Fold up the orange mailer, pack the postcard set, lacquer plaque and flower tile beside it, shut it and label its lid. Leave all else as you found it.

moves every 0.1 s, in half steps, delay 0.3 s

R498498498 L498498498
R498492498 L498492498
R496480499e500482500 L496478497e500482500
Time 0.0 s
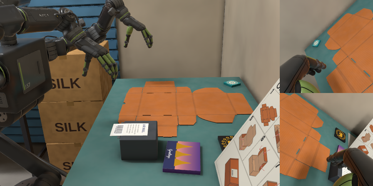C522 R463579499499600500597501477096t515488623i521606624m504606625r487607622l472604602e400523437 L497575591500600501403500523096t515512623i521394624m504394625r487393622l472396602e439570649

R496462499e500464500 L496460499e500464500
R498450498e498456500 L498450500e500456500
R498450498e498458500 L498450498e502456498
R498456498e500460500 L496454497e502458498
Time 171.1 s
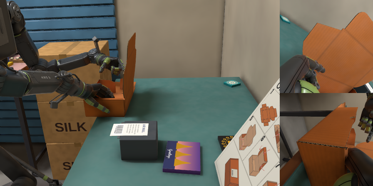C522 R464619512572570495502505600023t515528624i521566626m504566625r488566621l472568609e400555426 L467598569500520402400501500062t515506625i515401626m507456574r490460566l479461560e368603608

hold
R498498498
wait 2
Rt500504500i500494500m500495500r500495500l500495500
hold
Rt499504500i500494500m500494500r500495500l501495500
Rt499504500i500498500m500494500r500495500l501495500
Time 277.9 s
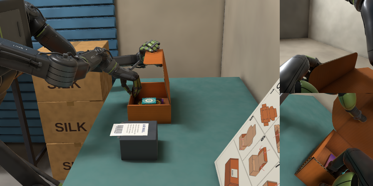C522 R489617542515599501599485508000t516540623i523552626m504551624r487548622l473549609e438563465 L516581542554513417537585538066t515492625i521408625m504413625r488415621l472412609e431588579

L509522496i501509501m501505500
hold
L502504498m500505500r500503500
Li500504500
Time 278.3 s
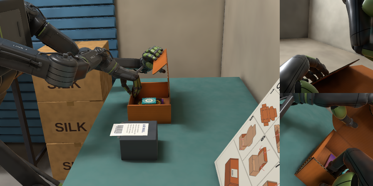C522 R489617542515599501599485508000t516539623i523552626m505551624r487548622l473549609e438563465 L519587542554513417537585538063t515492625i522415625m504412625r487412621l472412609e435584579

Rr502493497 Li499503500m500504500
Li499502500
hold
Li500501500
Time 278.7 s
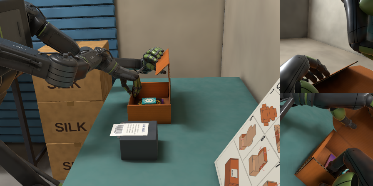C522 R489616542515599501599485508000t516539623i523552626m505551624r487548622l473549609e438563465 L519587542554514417537585538061t515492625i521417626m504415626r487414621l472412609e435583579

L496498499
L480476500i500500499
L465450501
L473434501i500500499m500501499r500499500
L493430507m500498499
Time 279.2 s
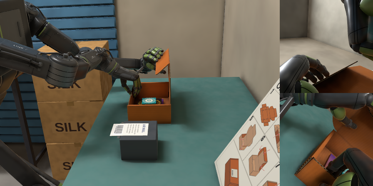C522 R489616542515599501599485508000t516539623i523552626m505551624r487548622l473549609e438563465 L518585542554514417537585538061t515492625i521416625m504416626r487415621l472412609e433586579

L505450536501500504500i500500501m500497500
L511474569500500508500i500499501
L512484584500500510500
L512484586500500510500i500499500
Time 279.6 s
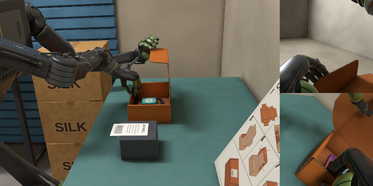C522 R489616542515599501599485508000t516539623i523552626m505551624r487548622l473549609e438563465 L516573545554516418535585539061t515492625i521416625m504415625r487414621l472412609e429589581

Rt499525489i496481491r502493496 L512486584502500511500
L511488578502500511500
L505490548501500506500
hold
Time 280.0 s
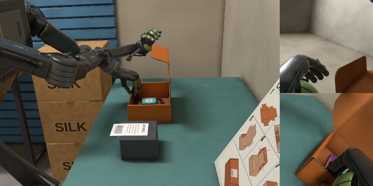C522 R489616542515599501599485508000t516539623i523551626m505551624r487547622l473549609e438563465 L519570567553521418527588540062t515492625i521415625m504415625r487414621l472412609e434581591

L498498498
hold
R498506500t499519492i497485493m500497499r502494497 L500500500499500506500
R496500499t499507498i499495498m500499500r501498499e502494500 L506510501498496532500e484512511
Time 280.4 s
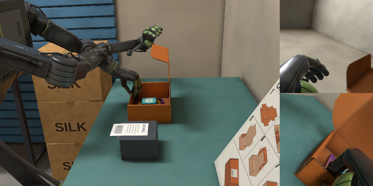C522 R489616542515599501599485508000t516539623i523551626m505551624r487547622l473549609e438563465 L519569571552522418526588540062t515492625i521415625m504415625r487414621l472412609e435577594

R494494499t500499500i500501500m500501500r500501500l500501500 L509520504497490558500
R494494499500498500500t500497500i500503500m500503500r499503500l500504500 L511524506496488571500
R494492499t500495500i500504500m500505500r500505499l500505500 L511524504496488573500
R496484499t499492500i500509499m500509500r499514499l499512500 L512524502494488572500
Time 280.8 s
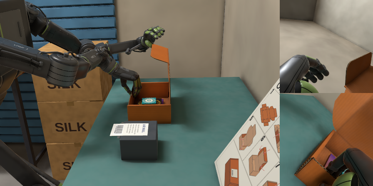C522 R489616542514599501599486508000t516538624i523553626m505552625r488549622l473549609e439562464 L521572571549533419503592539062t515492625i521415625m504415625r487414621l472412609e432580596

R496472497t499496501i499510499r500511500l500509500 L514526503494488572500
R498448498i499506500m499505501r500508500 L515526505496488575500
R502430490500496500500i499501500l500504500 L515526507496488575500
R514438458499472504500i499498500e516460438 L515528505494488572500
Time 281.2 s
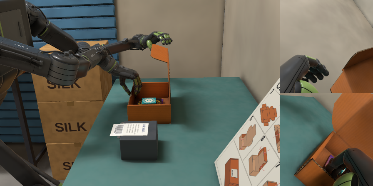C522 R488613543514599501599486509015t516531624i522562625m505560624r487561621l473560609e439561464 L524579573532553421451580534062t515492625i521415625m504415625r487414621l472412609e428582600

R529460424497444506500e510458388 L518528503494488572500
R538474410498436508500l500501500e499462382 L518528503496488573500
R537484417499442506500e492470407 L514528501497488569500
R537504444499460504500e492486449 L501526484498492542500
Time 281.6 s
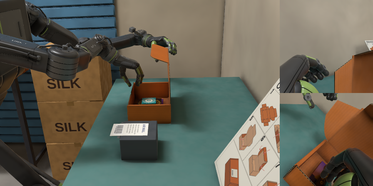C522 R492602535512599502595488530015t515532624i521562625m504562625r487563621l473564609e442553450 L527587575507560421413542525062t515492625i521415625m504415625r487414621l472412609e431576604

R539526469500478502500e496502487 L487522461
R538542485500490500500 L481520449
R534550492 L483518450
R521546496 L488508465500500500500
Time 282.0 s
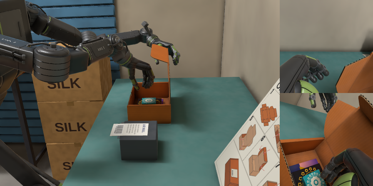C522 R501603522507600504581491558015t515532624i521562625m504562625r487563621l473565609e441550438 L527593571492559419402512519062t515492625i521415625m504415625r487414621l472412609e434573604

R507538495
R498530498
R496522497
R494518497
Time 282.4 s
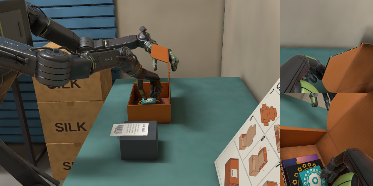C522 R506613521507600505581491559015t515532624i521562625m504562625r487563621l473565609e440555441 L525596564492559419402511519062t515492625i521415625m504415625r487414621l472412609e431577602

hold
Rt501498501
L500500498
hold
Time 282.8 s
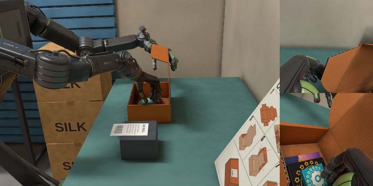C522 R506614521508600505580491559014t514533624i521562625m504562625r487563621l473565609e440556441 L525595564492559419402512518062t515492625i521415625m504415625r487414621l472412609e431577602

Rt501498501
L500498500
Rt502497501 L502500500
hold
hold
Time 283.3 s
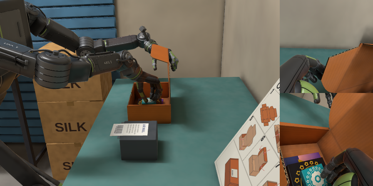C522 R506614521508600505580491559014t514532624i521562625m504562625r487563621l473565609e440555442 L525596564492559419402512519062t515492625i521415625m504415625r487414621l472412609e432577602

hold
Rt502497501 L454504505500496500500
L413510509500492500500e403548560
L409514498500486500500e395544555
L427516480500484500500i500503500
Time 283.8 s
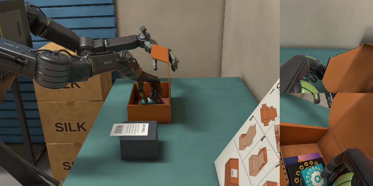C522 R506614521508600505580491559015t515532624i521562625m504562625r487563621l473565609e440555442 L525596564492559419402512518062t515492625i521415625m504415625r487414621l472412609e428579604

L443514458500480502500i500506500
L456510443500476502500i500507500
L474502434500474502500i500508500
Rt502496501 L491492431500474500500i500507500
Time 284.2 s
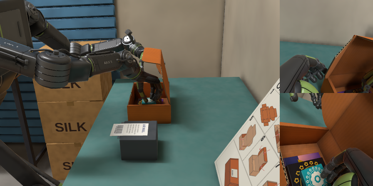C522 R506614521508600505580491559015t515532624i521562625m504562625r487563621l473565609e440555442 L508599563502559419401512507065t515492625i521410625m504414625r487414621l472412609e407588613

L507486434498478500500i500506500
L520484441498480500500i500501500
L532484449500482500500i500497500
L541486459502482500500
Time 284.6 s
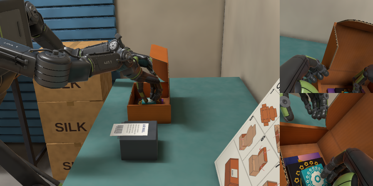C522 R506614521508600505580491559014t515532624i521562625m504562625r487563621l473565609e440555442 L504599549517559421402512487061t515492625i521418625m504414625r487414621l472412609e403593608

Rt502495502 L547490466500482500500i500497500
L546494474500484500500
Rt502494502 L527496485500490500500
hold
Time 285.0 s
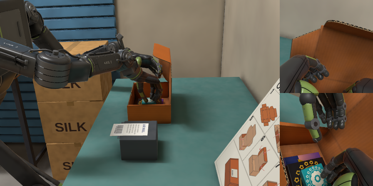C522 R506614521508600505580491559014t515533624i521562625m504562625r487563621l473565609e440555442 L512596539528559424404512473062t515492625i521416625m504415625r487414621l472412609e409598594

L500498500
hold
hold
Rt501493501 Lm500499500
